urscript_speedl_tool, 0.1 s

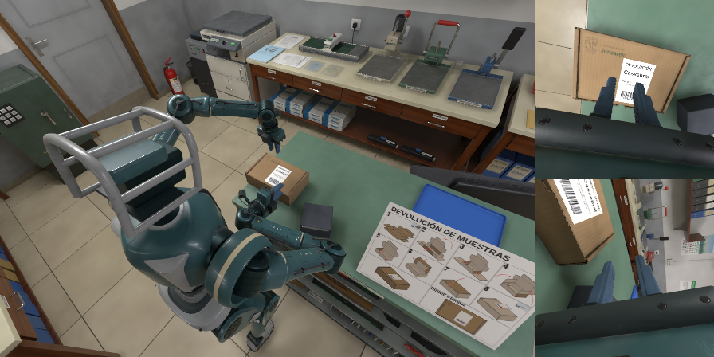R -28 766 579, 59 26 76, 16 -96 21, 30. L -43 733 780, 7 99 7, 79 -1 -62, 25. Base. Camera 1786, -8 76 64, 100 10 0

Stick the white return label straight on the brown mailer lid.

speedl(in_tool([-0.002, 0.002, -0.004, 0.00, 0.00, 0.00]), a=5) # right
rq_move(185) # right
speedl(in_tool([0.000, 0.000, 0.000, 0.00, 0.00, 0.00]), a=5) # left
rq_move(196) # left
set_base([0.000, 0.000, 0.00])
